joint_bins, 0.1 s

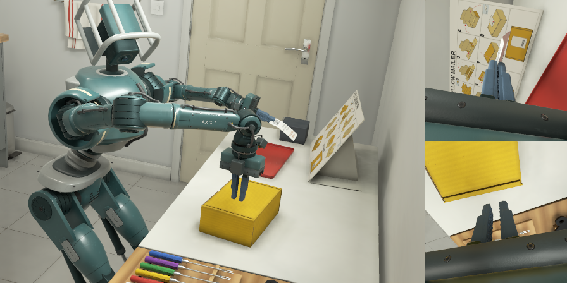R joints 115 30 -116 72 114 -86 -51, 557 -211 953, 0 0 -100, 100 -6 0, 12. L joints 141 111 -139 132 30 -39 -42, 472 415 977, 96 3 -26, -27 0 -96, 0. Torso joints 292. Base. Camera 930 -1521 1609, -31 88 -35, 93 36 9

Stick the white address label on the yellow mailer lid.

128 128 128 128 128 128 128 28 123 100 120 134 103 115 172 1 127 128 128 128
